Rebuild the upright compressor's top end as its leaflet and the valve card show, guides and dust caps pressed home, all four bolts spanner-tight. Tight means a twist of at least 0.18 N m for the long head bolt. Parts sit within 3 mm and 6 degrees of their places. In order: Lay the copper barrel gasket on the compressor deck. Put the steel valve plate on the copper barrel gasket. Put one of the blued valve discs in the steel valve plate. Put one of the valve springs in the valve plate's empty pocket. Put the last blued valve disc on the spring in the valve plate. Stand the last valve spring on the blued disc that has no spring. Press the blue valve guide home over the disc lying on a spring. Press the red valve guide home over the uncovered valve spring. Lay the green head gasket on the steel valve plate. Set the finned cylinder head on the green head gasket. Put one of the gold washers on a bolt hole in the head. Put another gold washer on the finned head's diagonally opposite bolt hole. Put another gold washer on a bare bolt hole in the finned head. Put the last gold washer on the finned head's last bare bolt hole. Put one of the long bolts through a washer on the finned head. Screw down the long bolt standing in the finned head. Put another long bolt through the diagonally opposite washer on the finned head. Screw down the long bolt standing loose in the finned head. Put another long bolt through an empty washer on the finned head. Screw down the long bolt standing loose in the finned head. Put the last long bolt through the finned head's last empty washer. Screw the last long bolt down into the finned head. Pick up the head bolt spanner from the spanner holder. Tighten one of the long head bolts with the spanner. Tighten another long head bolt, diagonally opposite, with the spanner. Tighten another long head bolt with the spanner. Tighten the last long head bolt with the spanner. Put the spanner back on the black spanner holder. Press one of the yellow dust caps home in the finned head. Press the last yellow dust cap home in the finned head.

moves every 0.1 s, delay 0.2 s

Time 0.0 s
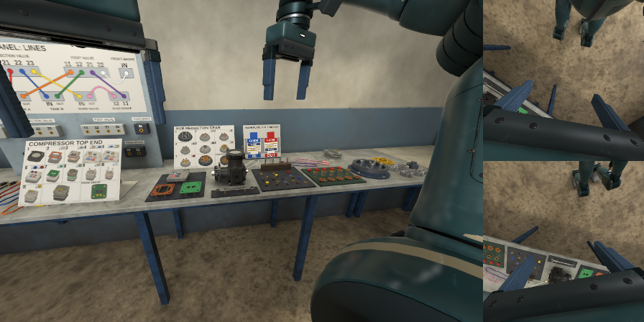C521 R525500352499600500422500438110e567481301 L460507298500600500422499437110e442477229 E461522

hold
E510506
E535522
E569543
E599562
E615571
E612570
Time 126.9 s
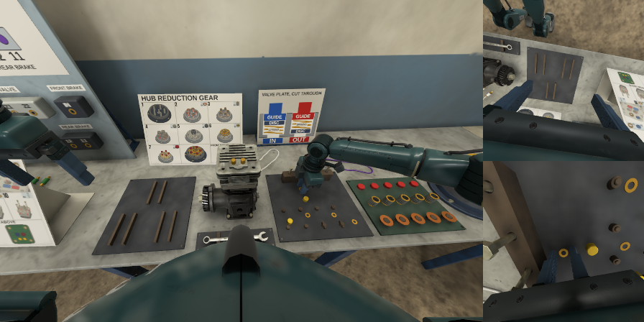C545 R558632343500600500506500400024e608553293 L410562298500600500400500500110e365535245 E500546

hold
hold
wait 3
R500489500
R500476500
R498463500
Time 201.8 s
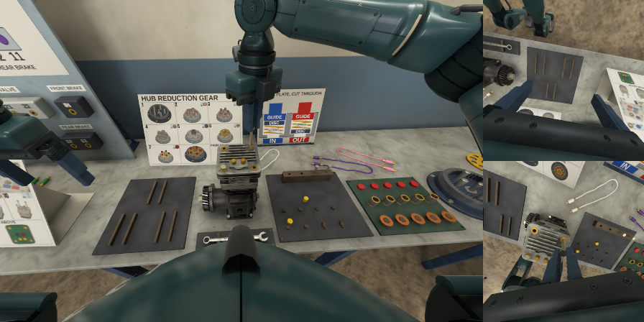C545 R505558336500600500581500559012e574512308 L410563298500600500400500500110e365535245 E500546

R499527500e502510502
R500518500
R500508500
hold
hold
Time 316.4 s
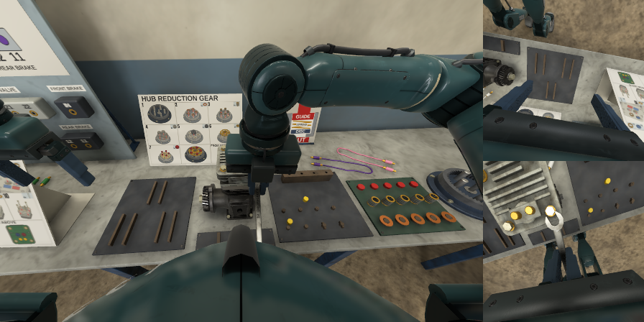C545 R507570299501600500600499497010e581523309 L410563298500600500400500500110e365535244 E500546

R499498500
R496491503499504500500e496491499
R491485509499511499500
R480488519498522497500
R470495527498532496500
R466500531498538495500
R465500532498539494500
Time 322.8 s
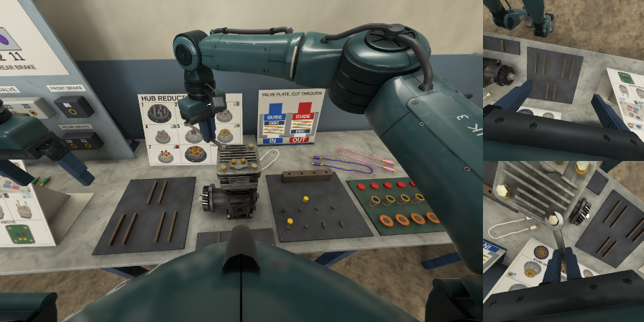C545 R475573345500600500433500425010e542517310 L410563298500600500400500500110e365535244 E500546

R493498502
R494496502
R495494502
R496493501
hold
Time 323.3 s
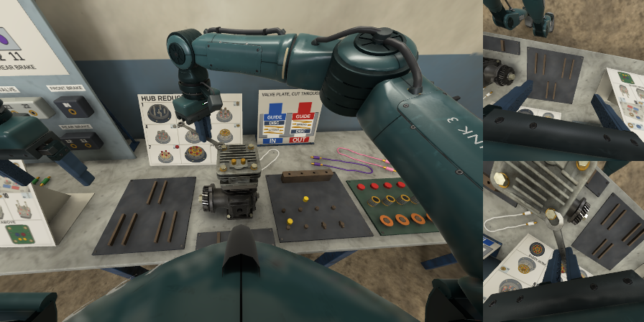C545 R472572346500600500437500422010e538518310 L410563298500600500400500500110e365535244 E500546

hold
hold
R505491501500504500500
R513483503499511501500
R526486505498523504500e529488503
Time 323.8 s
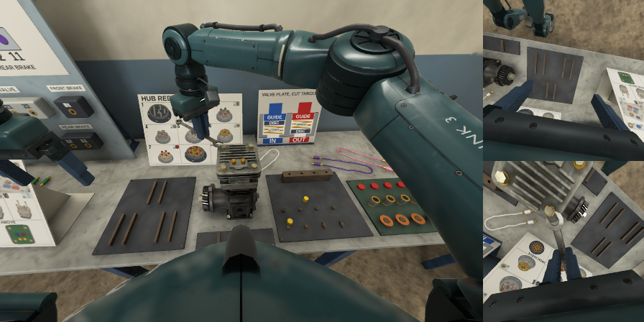C545 R471570346500600500437500422010e537517309 L410563298500600500400500500110e365535244 E500546

R537495507496533506500
R543499509496539506500
R544500509496540506500
R544500508496539506500e551497496
R543500509496539506500e547496493
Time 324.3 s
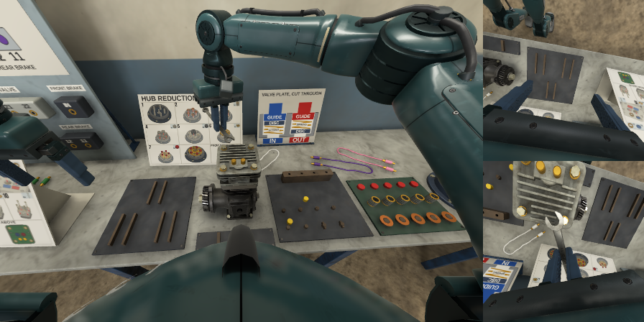C545 R488565349491600498407491464010e559514311 L410563298500600500400500500110e365535244 E500546

R542502509496538506500e544498491
R538505508496535506500e539500490
R525511505497523504500e525504494
R510515503499509501500
R501512501
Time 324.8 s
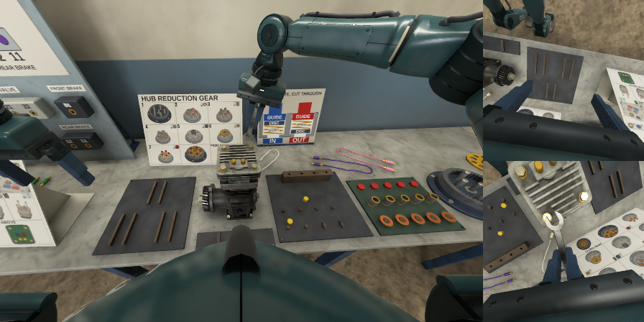C545 R509567354479598501407480530010e580513307 L410563298500600500400500500110e365535244 E500546

hold
R500500500500500500500
hold
R500500499
R500499497
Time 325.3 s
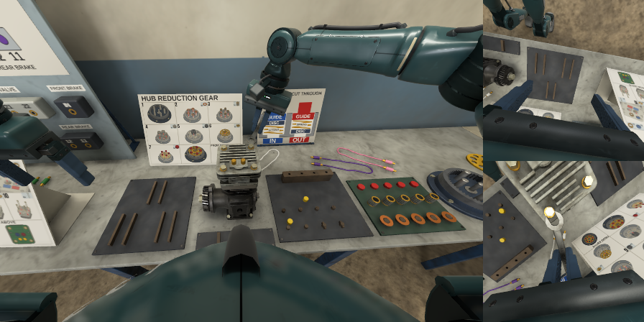C545 R510571355479598501408480534010e581515307 L410563298500600500400500500110e365535244 E500546

R500499495501498500500
R500499494
R500501494
R500502496
R500503498
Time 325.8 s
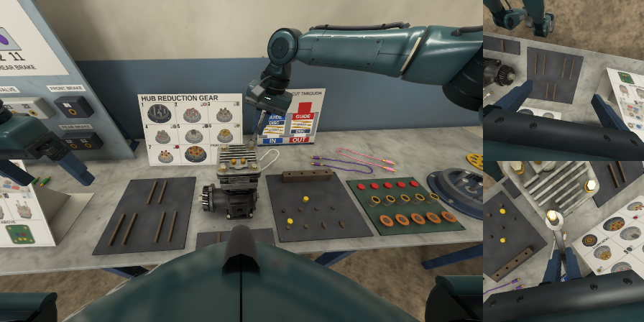C545 R510571352479598501407480532010e582514307 L410563298500600500400500500110e365535244 E500546

R499502500
R498501500
R497500500
R497500500500500499500
R499500500499500494500
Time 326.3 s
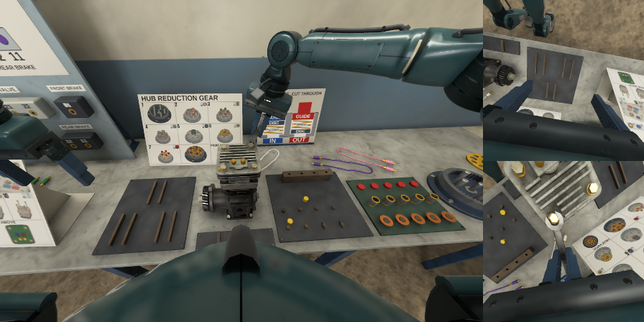C545 R510572352479598501407480532010e582515307 L410563298500600500400500500110e365535244 E500546

R500499500499501489500
R500499500500501486500
R500499500500500487500
R501501499500500492500
R501503499500501497500
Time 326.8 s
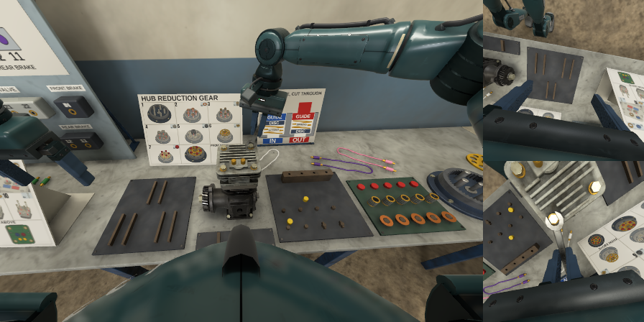C545 R510572352495600500405495532010e573512308 L410563298500600500400500500110e365535244 E500546

hold
R501501499
hold
hold
R504500499500508500500
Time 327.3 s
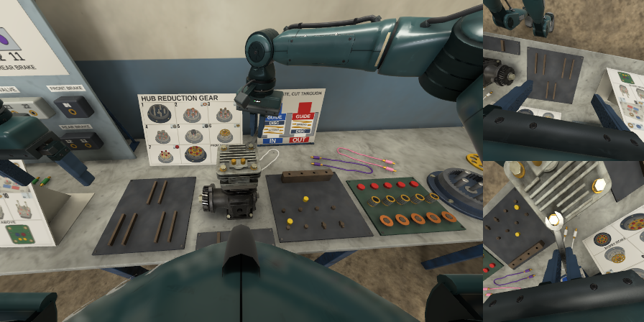C545 R510573351500600500405500532010e572512309 L410563298500600500400500500110e365535244 E500546

R508500497500516500500
R510500496500519500500e509493495
R510500495500519499500
R510500494500520499500
R509500493500520500500
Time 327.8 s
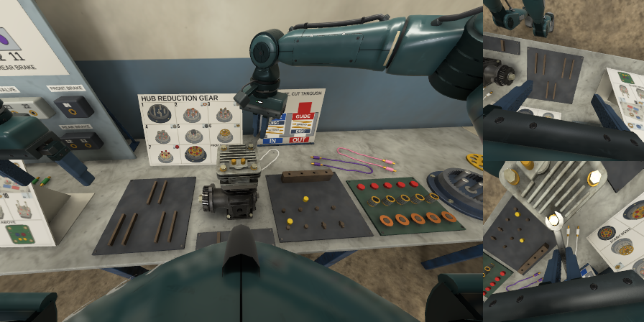C545 R512573350499600500413499549010e574510307 L410563298500600500400500500110e365535244 E500546

R508500492500520500500
R508500492499519499500
R507500492499519499500e506493495
R506500492500518500500e506492494
R504500494500512500500
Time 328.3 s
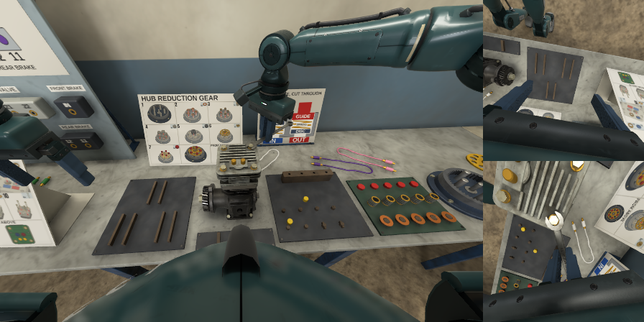C545 R517573346500600500437500577010e579508305 L410563298500600500400500500110e365535244 E500546

hold
hold
hold
R502500497500506500500
R504500493500513500500
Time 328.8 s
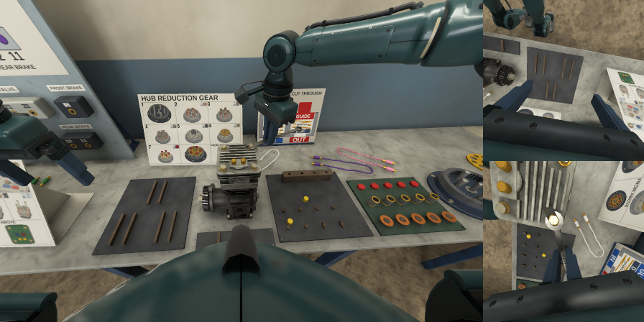C545 R518572344500600500452500587010e581505303 L410562298500600500400500500110e365535244 E500546

R504499491500516500500
R504499491500517500500
R503499491499517500500
R503500491499517500500
R502500490499517500500
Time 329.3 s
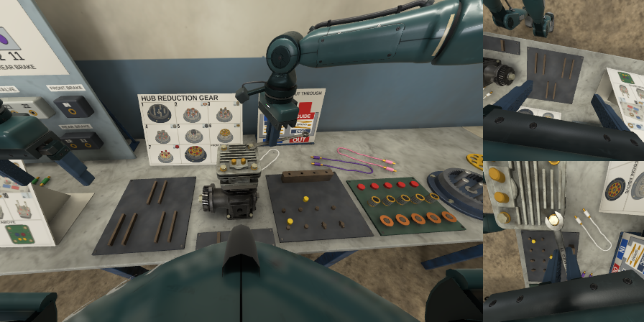C545 R520572341500600501471499596010e583504302 L410563298500600500400500500110e365535244 E500546

R502500491500516500500e501492495
R501499493500511500500
hold
hold
hold
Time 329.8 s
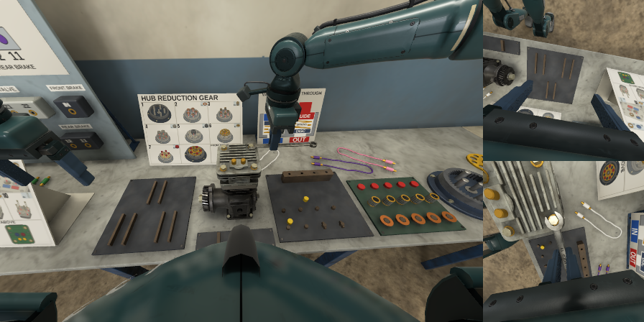C545 R520572337500600501497499600010e584501300 L410562298500600500400500500110e365535244 E500546

R501500502499495499500
R501500504499490499500
R503499505500492500500
R505499503500496500500
R506498503
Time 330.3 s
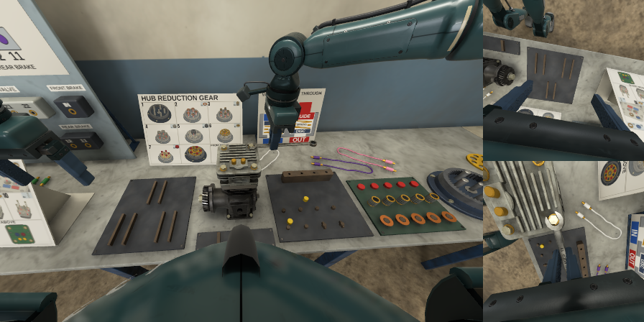C545 R521572339500600500489500599010e584502300 L410562298500600500400500500110e365535244 E500546

R506496502
R505494502
R503493501
hold
hold
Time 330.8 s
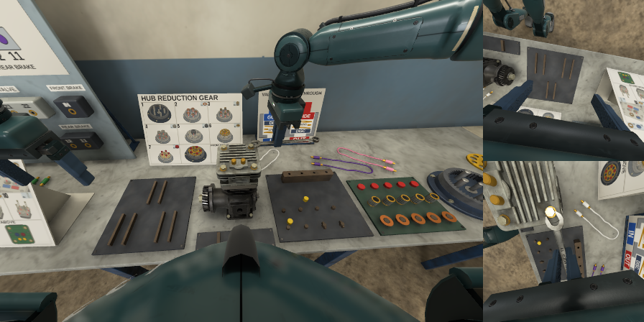C545 R524571340500600500488500599010e586502300 L410562298500600500400500500110e365535244 E500546

hold
R498491498500494500500
R495484496500486501500
R491486492500475502500
R488495488500465502500e500502501
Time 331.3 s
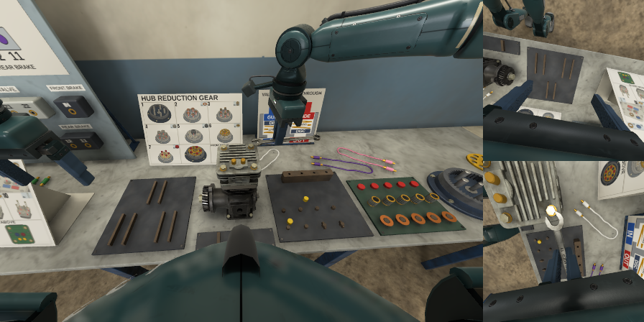C545 R523568339500600500481500598010e586501299 L410562298500600500400500500110e365535244 E500546

R486500486500460502500e500504503
R485500486500459503500e499506504
R486500486500460503500e499507504
R486500486500460503500e498508505
R486500486500459502500e496507506
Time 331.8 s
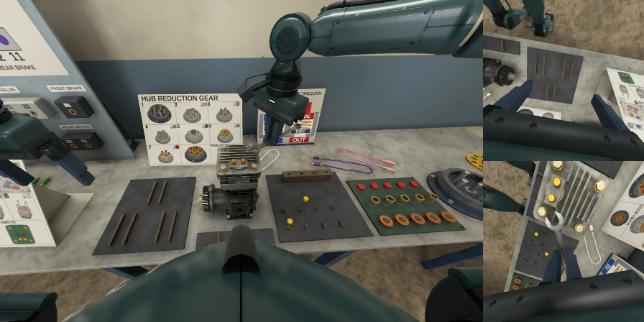C545 R516565333496600499425498566010e586504301 L410563298500600500400500500110e365535244 E500546

R486500486500459502500e495507506
R486500486500459503500e494508506
R486500486500459503500e494508506
R486500486500459503500e493507506
R487499486500460502500
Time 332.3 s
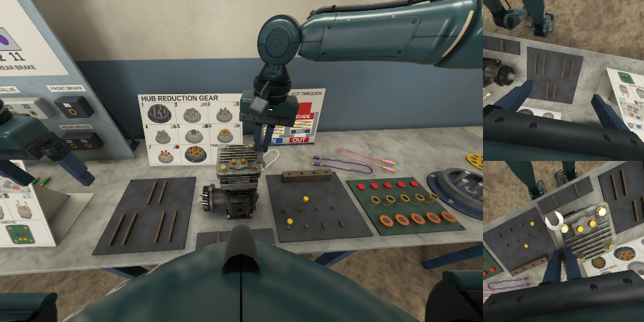C545 R509566326494600495400493498010e583508304 L410563298500600500400500500110e365535244 E500546

R487500486500460502500
R487500486500459502500
R487500486499459501500
R487499486498459500500e482505507
R488500486498460499500e480502506
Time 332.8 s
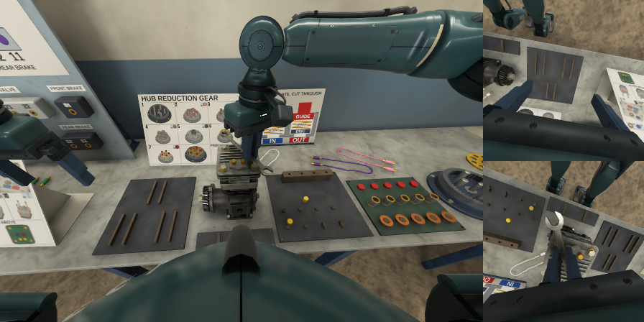C545 R503566319495599491423490436010e579512307 L410563298500600500400500500110e365535244 E500546

R488500486498459499500e479501505
R488500486498459499500
R488500487498459499500
R488500487498460499500
R488499487498460499500
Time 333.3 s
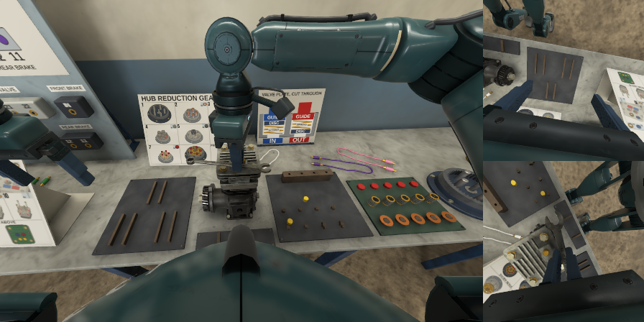C545 R496565311506599487494488401010e566514310 L410563298500600500400500500110e365535244 E500546

R488499487498459499500e478502502
R488500488498459499500e478501501
R488500488498459499500e479493498
R488500488498460499500e479489496
R487501488498460499500e480494497
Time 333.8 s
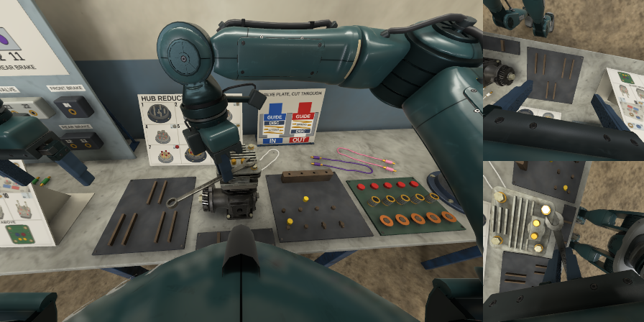C545 R489565304517598492563483424010e554515311 L410563298500600500400500500110e365535244 E500546

R487504489498462499500e482496497
R492511492498474500500e488495497
R497516497499488500500e495498499
R500512499
R500505500
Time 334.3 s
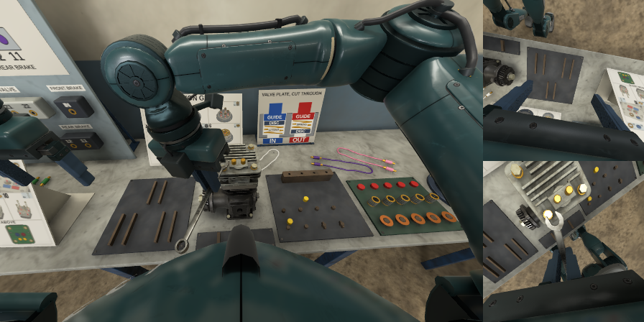C545 R484569299521598500594480473010e547512310 L410563298500600500400500500110e365535244 E500546

hold
hold
R500499502499499500500
R501499504498497500500
R501500506
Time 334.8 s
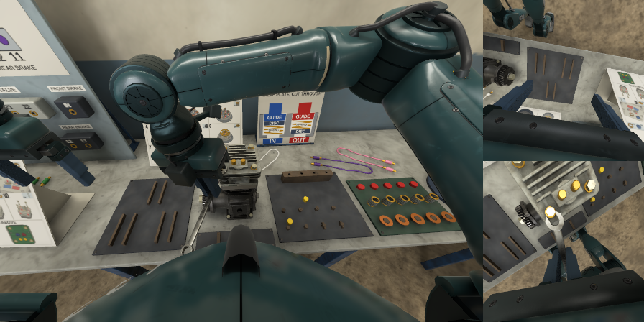C545 R484571299521598500595480475010e547513310 L410563298500600500400500500110e365535244 E500546

R500501507
R500502505
R500503502
R501502500
R502501500
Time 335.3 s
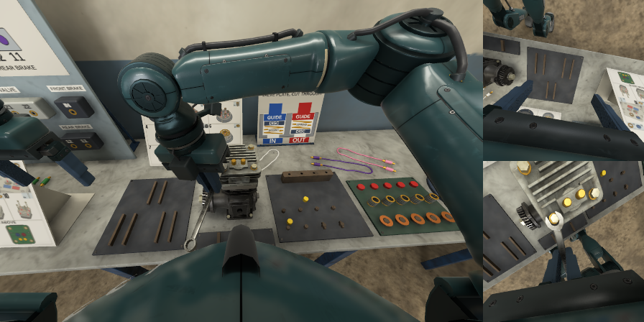C545 R484572302521598499595480477010e547514310 L410563298500600500400500500110e365535244 E500546

R502500500
R502500500500500501500
R501499500500500506500
R501499499500500511500
R500499500499500513500
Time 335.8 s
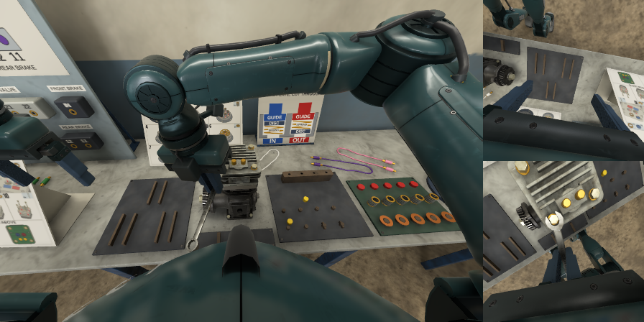C545 R485572302517599500596483478010e550515311 L410563298500600500400500500110e365535244 E500546

R500500500499501513500
R499501501499501508500
R499503501
hold
hold
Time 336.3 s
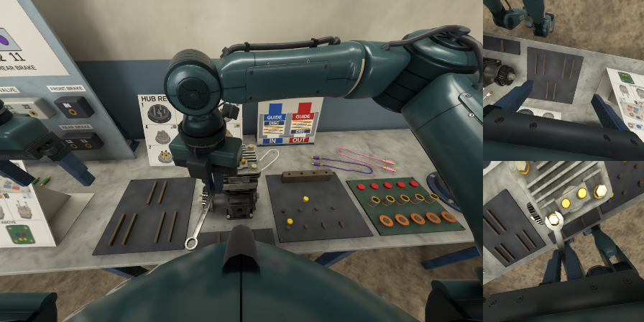C545 R484572302500600499597500477010e559518312 L410563298500600500400500500110e365535244 E500546

hold
R495500501500508501500e498496499
R491500503500516500500e492493498
R490500504500520500500
R490500504500520500500
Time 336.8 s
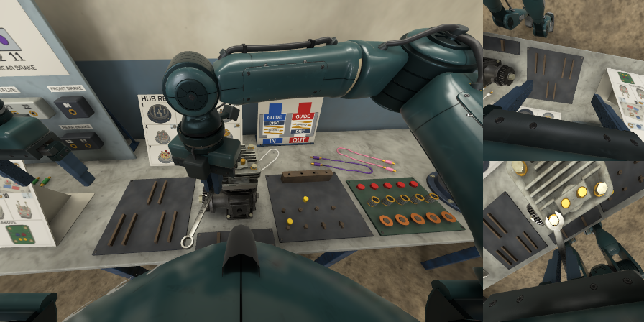C545 R483573302500600499595500470010e558517312 L410563298500600500400500500110e365535244 E500546

R490500505500519501500
R490500506500519501500
R491500506500520501500
R491500507500520500500
R492500508500519500500
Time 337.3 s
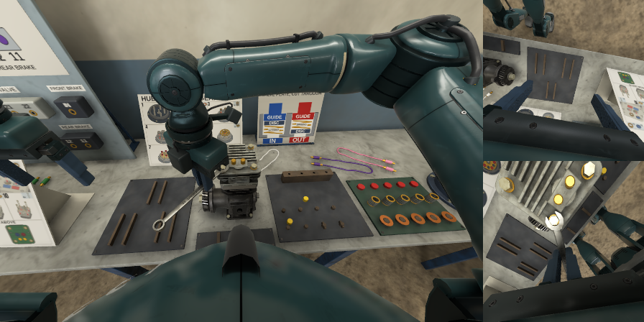C545 R478572305499600499576500435010e553515311 L410562298500600500400500500110e365535244 E500546

R493500507500518501500
R495500505501512501500
hold
hold
hold
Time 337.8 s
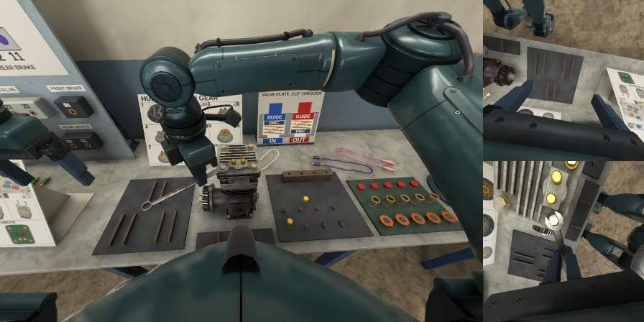C545 R475572308499600499558500418010e551515311 L410562298500600500400500500110e365535244 E500546

R500499498500495501500e501497499
R502499496500490501500
R500499494500491500500
R498499494
R496498494500499500500
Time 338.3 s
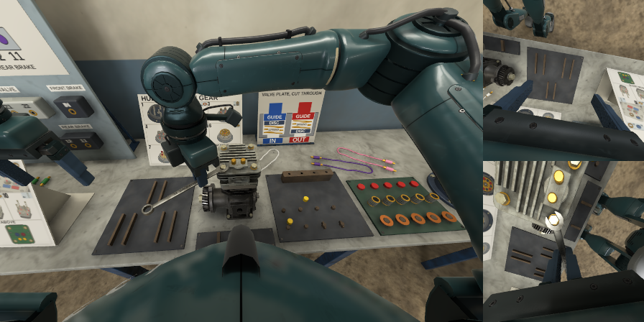C545 R476572306499600499564500423010e551514311 L410562298500600500400500500110e365535245 E500546

R496496494
R496494496
R498494498
R499496499
hold
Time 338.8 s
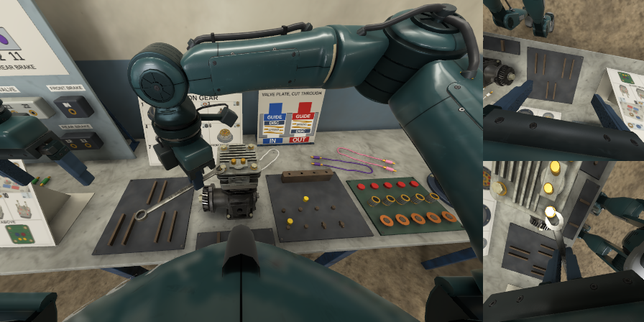C545 R474570304499600499565500424010e550513310 L410562298500600500400500500110e365535245 E500546

hold
hold
R505491498500504500500
R513484494500509500500
R529487485500519500500
R543495477500529500500e540483493
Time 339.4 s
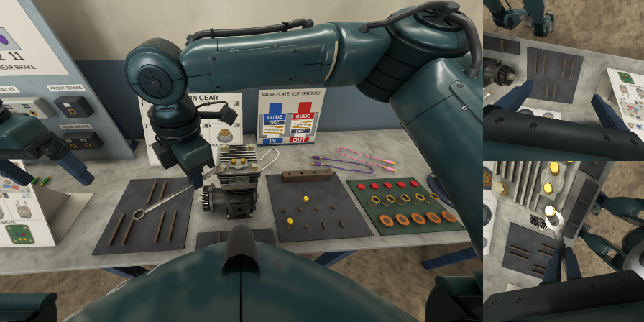C545 R476568303499600499562500421010e552511310 L410562298500600500400500500110e365535244 E500546

R550500474500534500500
R549504474499533499500
R537522481499525499500
R522540489499515499500
R510552495499507500500e501519507
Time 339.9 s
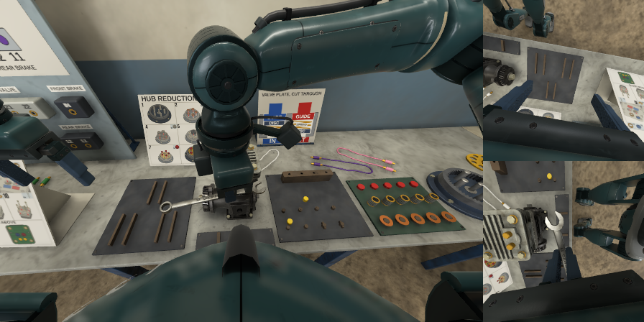C545 R497567292498600501515501401010e573506306 L410563298500600500400500500110e365535244 E500546

R503556498
R500557499
R500556499
R500556500
R500555502e487531507
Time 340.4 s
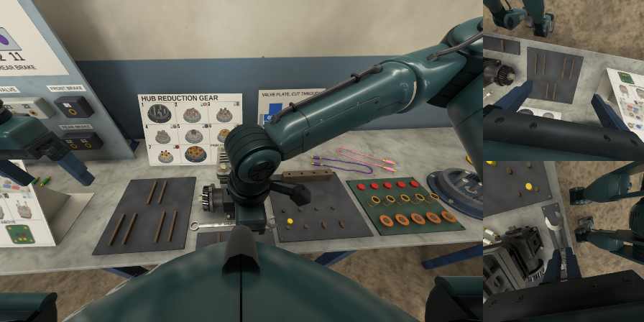C545 R501595290499600500506500400010e570520311 L410563298500600500400500500110e365535244 E500546

R499552511
R499546519
R499536516
R500526507
R500513502
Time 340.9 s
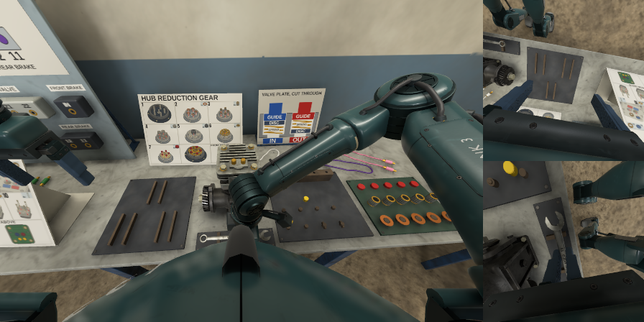C545 R501620294499600500506500400010e567533314 L410562298500600500400500500110e365535245 E500546

R500504501
hold
hold
R500503499500500502500
R499506499500500503500
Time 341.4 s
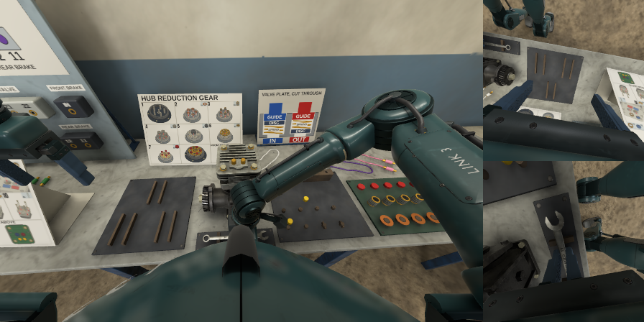C545 R501628296499600500506500400010e566537314 L410562298500600500400500500110e365535245 E500546

R499505499499500503500
hold
hold
hold
R501500500500500500513
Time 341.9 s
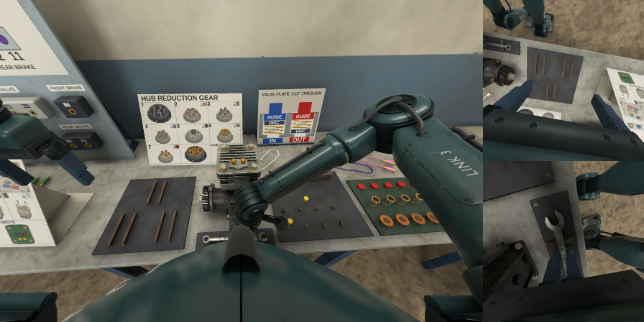C545 R501629296495600499506500400010e567539314 L410562298500600500400500500110e365535245 E500546

hold
R500500500
hold
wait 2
R500488500
R503477500
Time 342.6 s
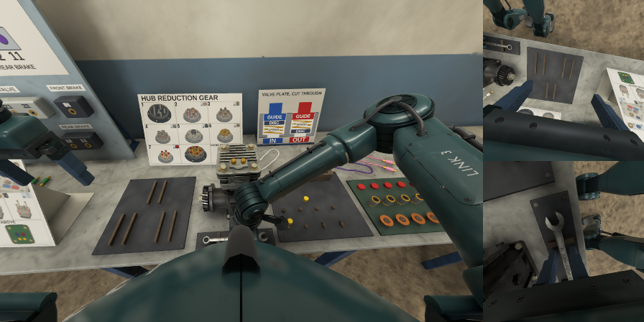C545 R501629296495600499506500400023e568539314 L410562298500600500400500500110e365535245 E500546

R515472501e518476496
R529475500
R543484501
R551493501
R554497504
